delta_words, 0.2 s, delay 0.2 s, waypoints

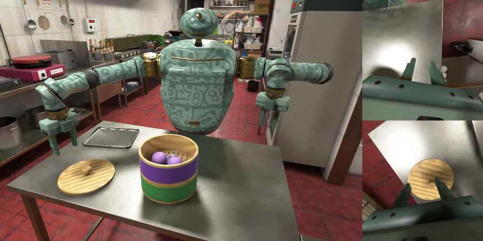R -415 422 675, 0 100 0, 49 0 87, 62. L 348 366 770, 0 100 1, 81 1 -59, 36. Base. Camera 554, 1 42 91, 100 -1 0

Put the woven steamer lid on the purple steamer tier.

R right 61 down 36 near 10 tipnear 1 L right 0 tipaway 0 B500500500
